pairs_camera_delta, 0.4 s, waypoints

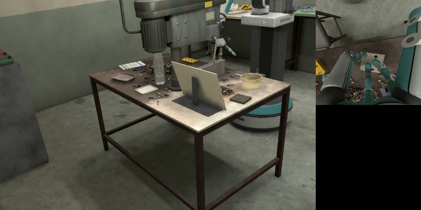R 458 -360 2208, 9 90 42, -46 41 -79, 21, tips 0 -18 146, 113 -37 129, 11 15 147, -11 15 147, -111 -36 131. Base. Camera 728, -9 -90 -42

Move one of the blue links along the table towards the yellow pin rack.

position x=-84 y=-55 z=+116 rotation rx=-0.9 ry=-12.9 rz=-5.6 grip=-1 thumb thumb_x=+0 thumb_y=+0 thumb_z=+1 index index_x=+0 index_y=+0 index_z=+0 middle middle_x=+0 middle_y=+0 middle_z=+1 ring ring_x=+0 ring_y=+0 ring_z=+1 little little_x=-1 little_y=+0 little_z=-2 | base forward=+0 left=+0 turn_left=+0.0
